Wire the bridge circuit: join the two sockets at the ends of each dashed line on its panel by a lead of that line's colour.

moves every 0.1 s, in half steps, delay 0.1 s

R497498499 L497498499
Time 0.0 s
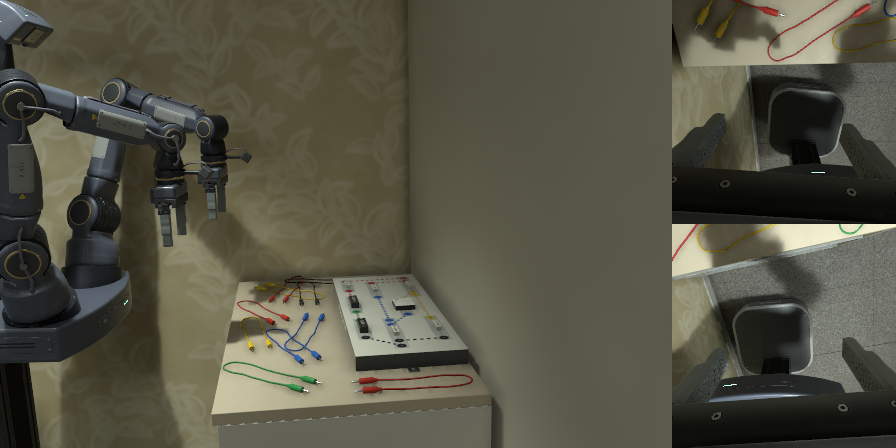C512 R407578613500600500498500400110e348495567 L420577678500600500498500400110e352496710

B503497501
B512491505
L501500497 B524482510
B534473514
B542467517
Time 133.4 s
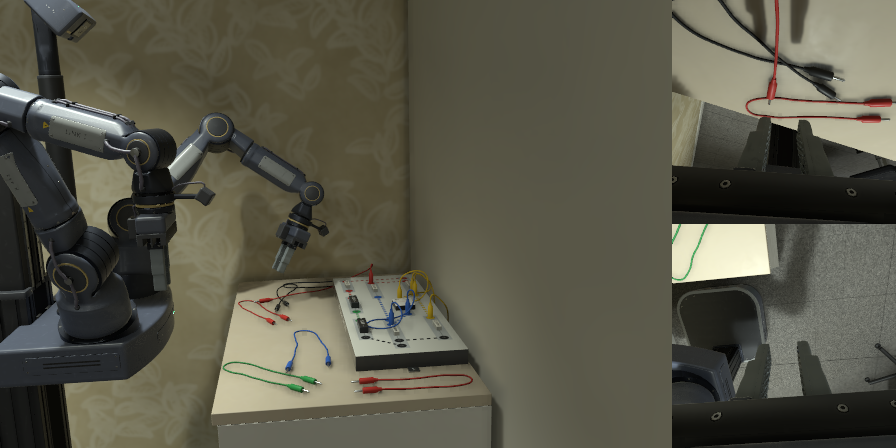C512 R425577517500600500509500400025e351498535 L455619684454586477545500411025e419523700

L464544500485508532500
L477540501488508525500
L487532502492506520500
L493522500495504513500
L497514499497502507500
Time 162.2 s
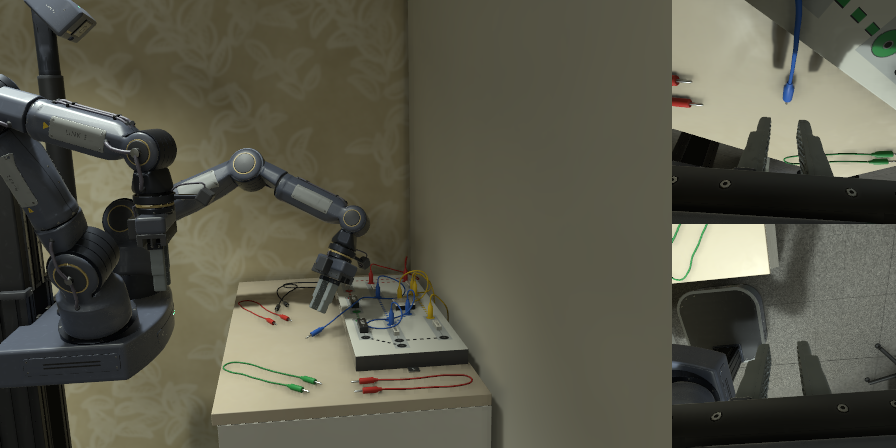C512 R425577517500600500509500400025e351498535 L486627619457584469559501419025e445546665

L497516499493496507500
L498506501
L498502501
L498500501500500500500
hold
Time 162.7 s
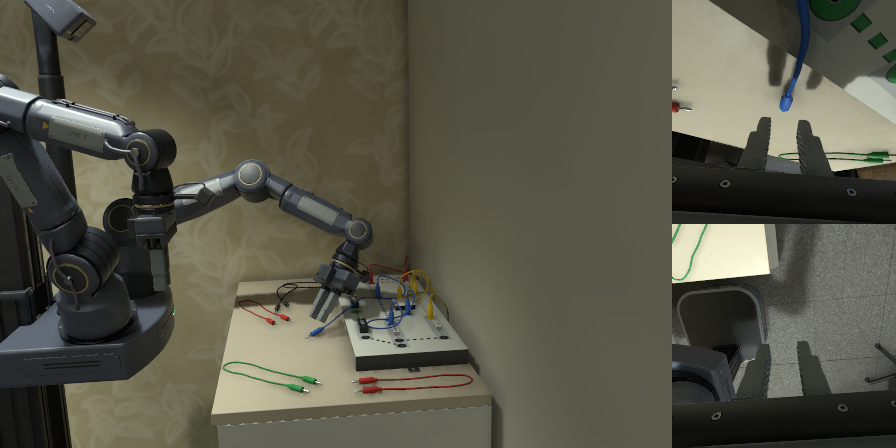C512 R425577517500600500509500400025e351498535 L486631618453580462562500422025e447552666

L498502501502500499500
L497518499507504493500
L496532498509506489500
L495530496508506490500
L497520499504504492500
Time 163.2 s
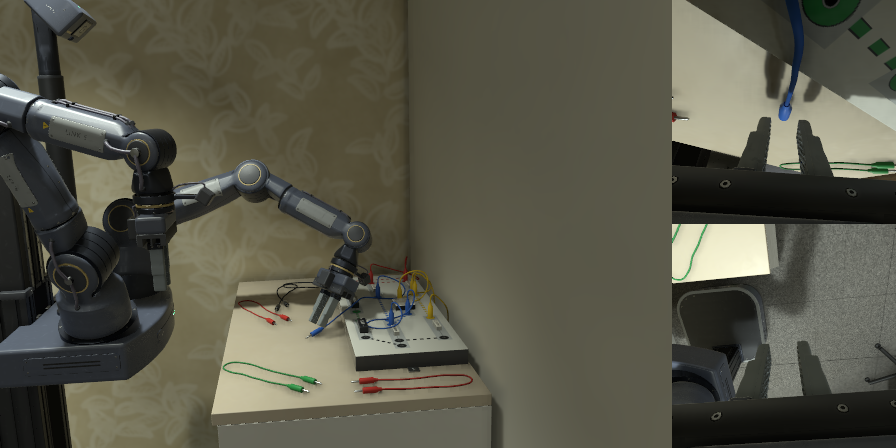C512 R425577517500600500509500400025e351498535 L485635618455583467560501420025e447552664

L498510501
hold
hold
L498498501500500500475
hold
hold
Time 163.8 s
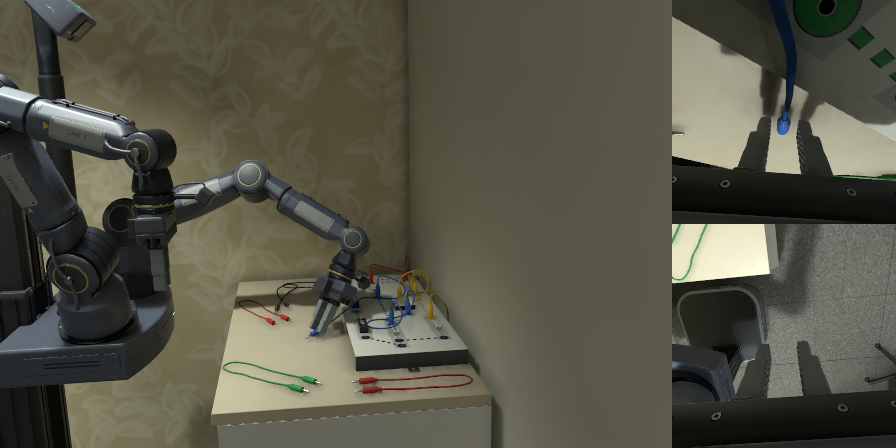C512 R425577517500600500509500400025e351498535 L485638618457585469559500419025e447552664

hold
hold
hold
hold
L498482501502502496500
L499456498506508491500
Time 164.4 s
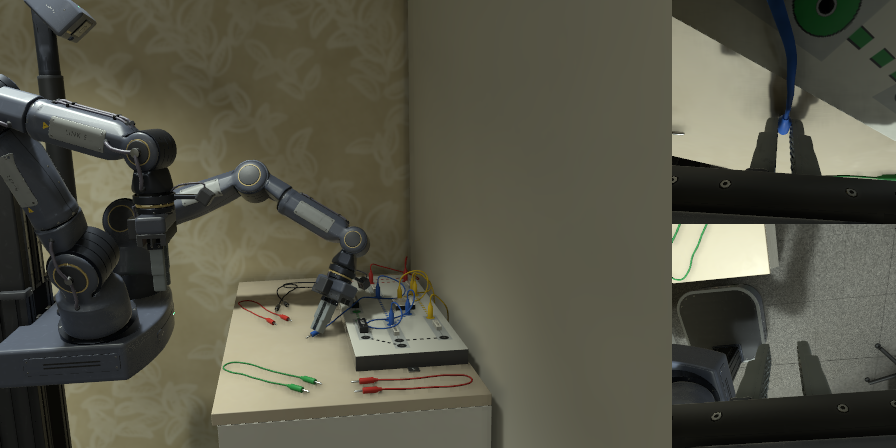C512 R425577517500600500509500400025e351498535 L485638618457585469559500419011e447552663

L505426497510516483500e482446488
L511406495514522478500
L519396496515524475500
L527398496514524474500
L534402496511526473500
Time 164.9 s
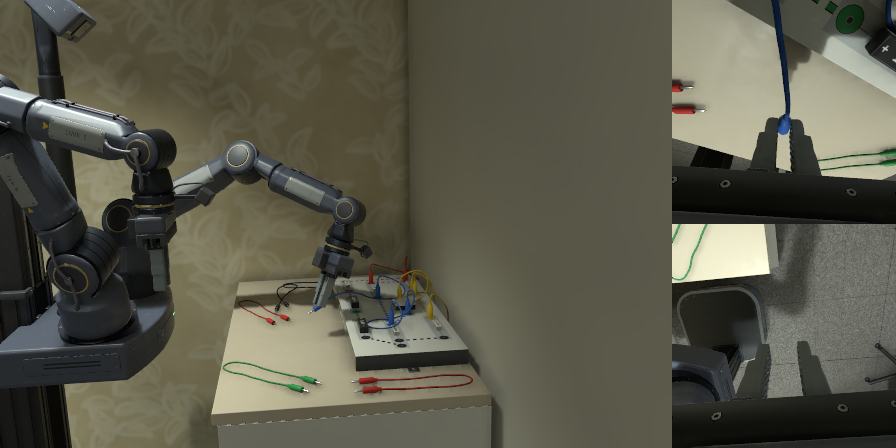C512 R425577517500600500509500400025e351498535 L488619617467593483547500411011e441538660

L541408496511526473500
L548420499510524472500
L555426499509526470500
L559438501507526471500
L563448500507524471500
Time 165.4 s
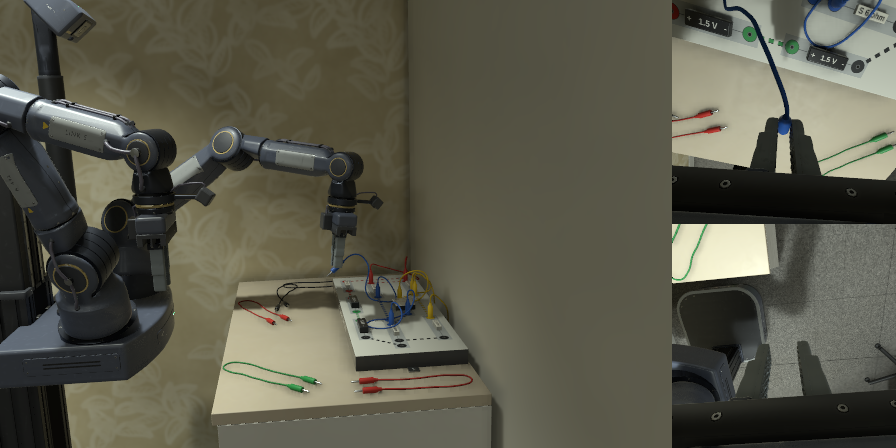C512 R425577517500600500509500400025e351498535 L500596616490599497524500403011e436530652

L569460502504524471500
L569474502503524469500
L565490504500526468500
L565504504500526468500
L559522505499524470500
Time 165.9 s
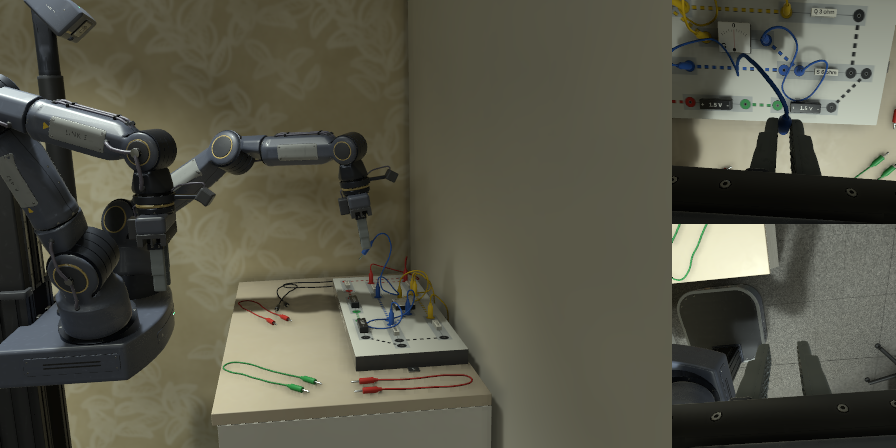C512 R425577517500600500509500400025e351498535 L518587616517599500502500400011e437532648

L550538502497524471500
L539554505494526470500
L527566504494526470500
L513580505491524470500
L502590503490524471500
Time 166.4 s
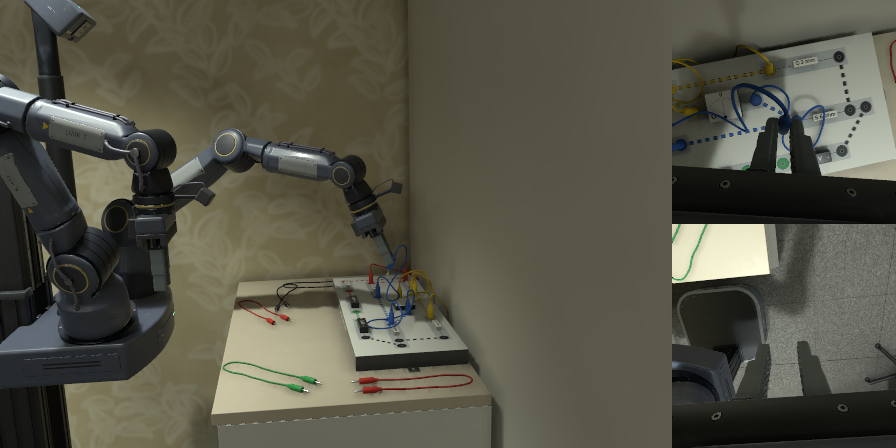C512 R425577517500600500509500400025e351498535 L531599616542590491478500402011e437531655

L491584504490522475500e506508544
L484574501491520480500
L484556501493516483500
L487538502495510489500
L492520503497504495500
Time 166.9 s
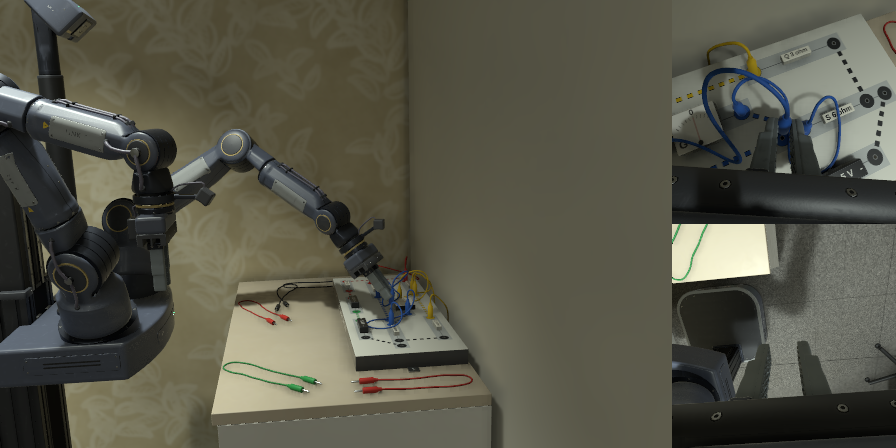C512 R425577517500600500509500400025e351498535 L530619617557578475460500408011e438532664

hold
hold
L497498499
hold
L498500501
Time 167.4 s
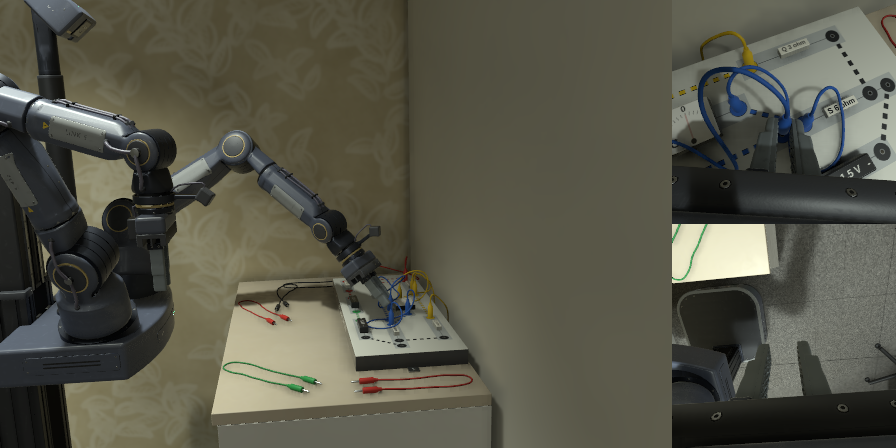C512 R425577517500600500509500400025e351498535 L529622617558577473458500409011e439533665

L497502502
L497506502
L497508499
L498510501
L498510501
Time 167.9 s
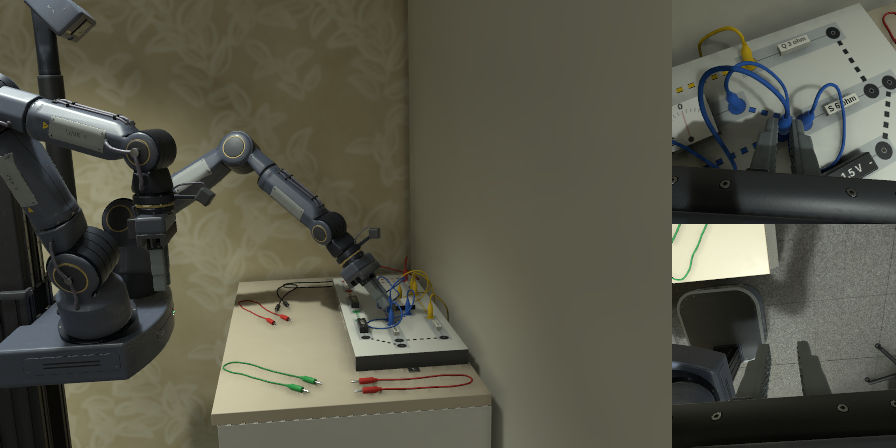C512 R425577517500600500509500400025e351498535 L529624617558577473458499409011e439534664

L499510503
L497512502
L497510502
L495514503501500502500
L493516505502500503500
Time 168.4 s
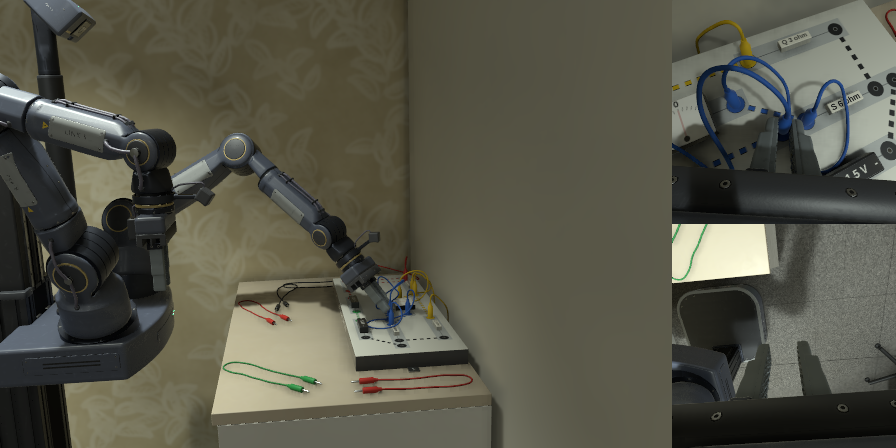C512 R425577517500600500509500400025e351498535 L529626617559576473458500409011e440535664

L493518505503500505500
L493520505
L493524505
L493526505501500504500
L493522505
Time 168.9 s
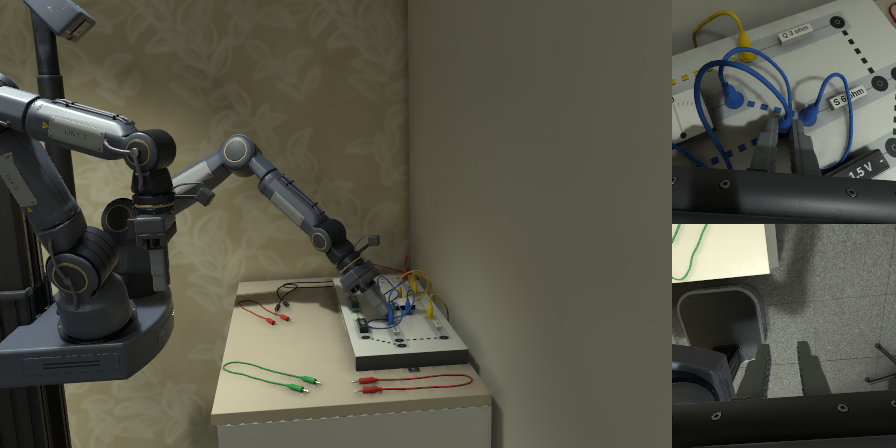C512 R425577517500600500509500400025e352498535 L529628617558577473458500409011e440536663

L490526507502500506500
L488530508504498509500
L487534509
L487536509
L501500502500500500500
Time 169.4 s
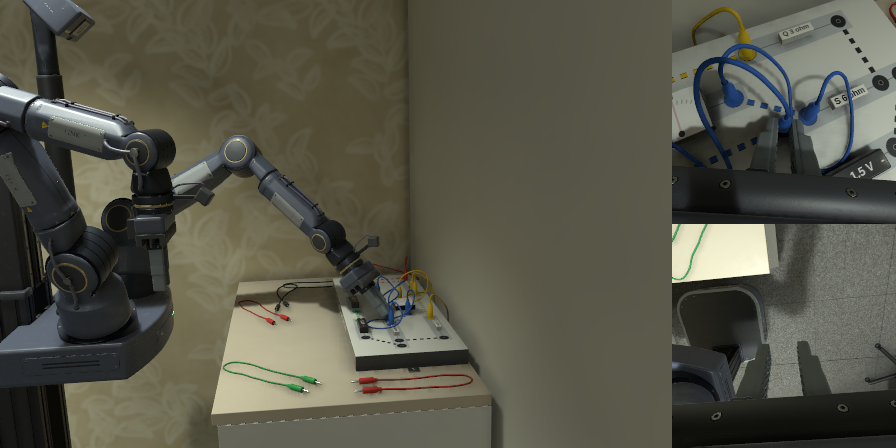C512 R425577517500600500509500400025e352498535 L529629617559576473459499409011e440536664

hold
hold
hold
hold
L499496503
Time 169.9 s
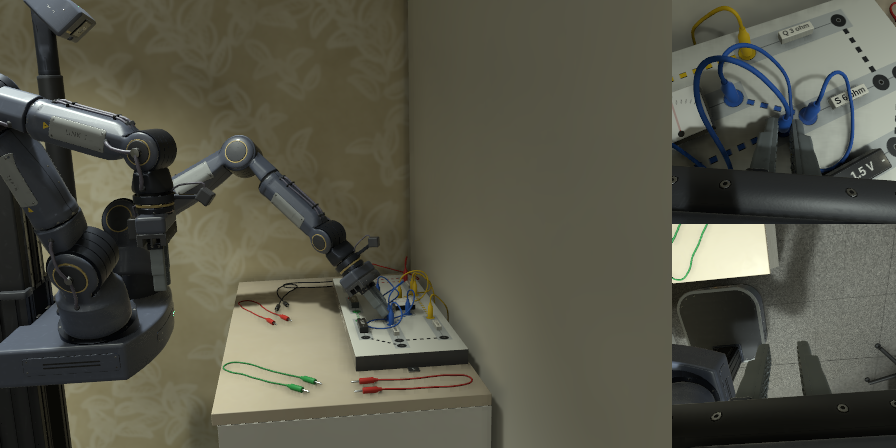C512 R425577517500600500509500400025e351498535 L529629617558577473458499409011e440536664

L499494503
hold
hold
L498494501500500500514
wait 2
L498496501
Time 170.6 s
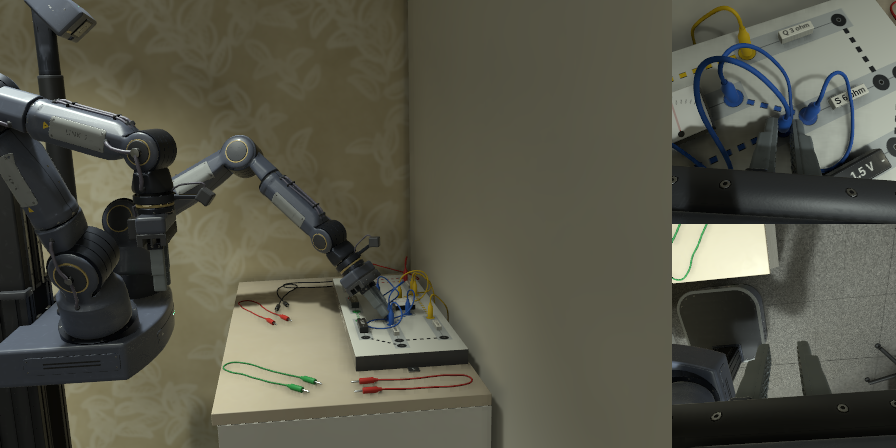C512 R425577517500600500509500400025e351498535 L529629617558577473458499409018e440536664

hold
hold
L494494502501496502500
L486482505503488508500
L478472510505482514500
L470466516508476519500
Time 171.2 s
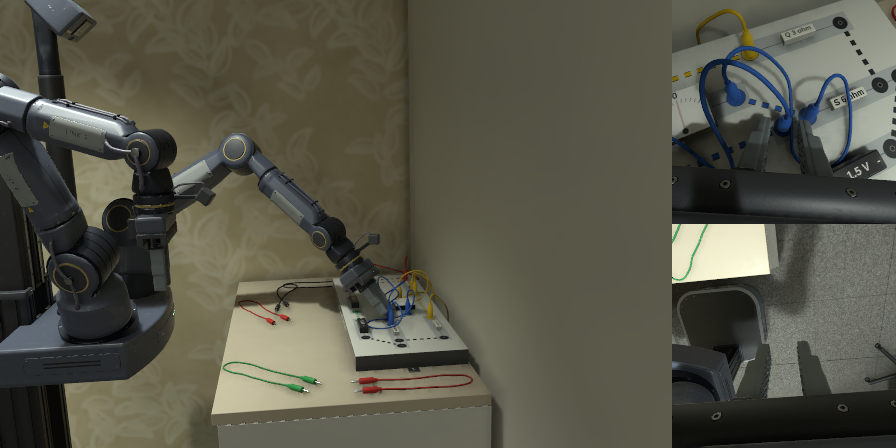C512 R425577517500600500509500400025e351498535 L528627618557578476462499407025e439533662

L463464520507472522500
L459464521507470524500
L456470525505470525500
L456472528504470524500
L454476529501472523500
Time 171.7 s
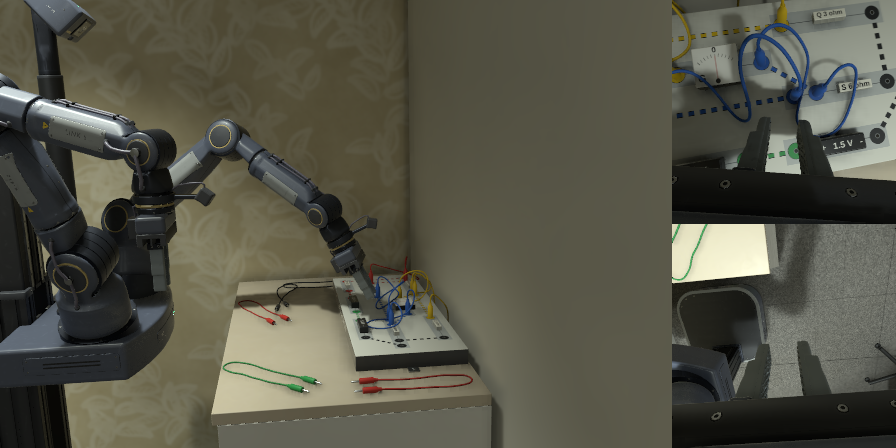C512 R425577517500600500509500400025e351498535 L518618623544590493486499401025e433524656

L454478532500472524500
L452484533500472524500
L452486533500470524500
L449488532498470526500
L450488534495470525500
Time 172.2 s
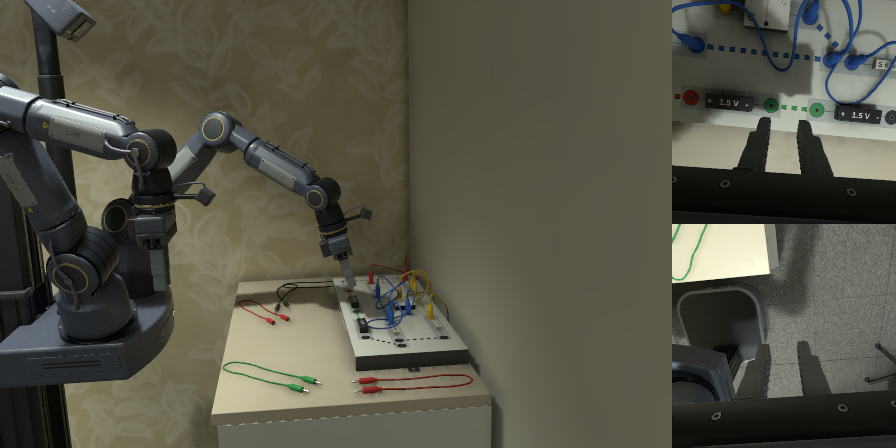C512 R425577517500600500509500400025e351498535 L506613630524597503513500401025e429519658

L450492534494472523500
L449496535491472523500
L450496537491472523500
L450498537491470523500
L452500535489470522500
